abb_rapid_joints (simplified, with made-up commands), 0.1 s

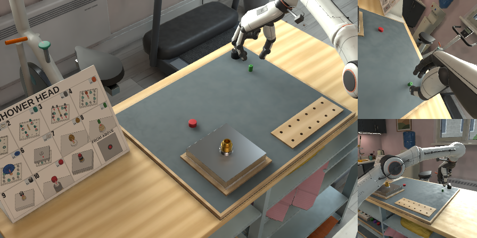R joints 27 50 38 5 97 -102, 770 -207 953, -1 0 -100, 72 69 -1, 40, tips 21 35 176, 34 97 178, 9 97 178, -14 57 94, -30 55 85. Torso joints 373. Base. Camera -118 938 2008, 54 -48 -69, -67 -75 0
MoveAbsJ [26.6,50.0,37.7,5.4,97.0,-102.0], v10, fine, tool0;
g_MoveTo 40.3;
Set_thumb [21.2,35.5,176.5];
Set_index [33.6,97.2,178.0];
Set_middle [8.6,96.9,177.6];
Set_ring [-14.0,57.1,93.6];
Set_little [-30.5,55.4,84.6];
Set_torso [373.2];
Set_base [0.0,0.0,0.0];

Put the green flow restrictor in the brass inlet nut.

MoveAbsJ [26.7,51.4,37.4,5.9,95.3,-102.7], v150, fine, tool0;
g_MoveTo 40.6;
Set_thumb [20.5,35.0,176.3];
Set_index [33.4,97.1,178.2];
Set_middle [8.7,96.9,177.6];
Set_ring [-14.1,57.0,93.6];
Set_little [-29.6,55.4,83.9];
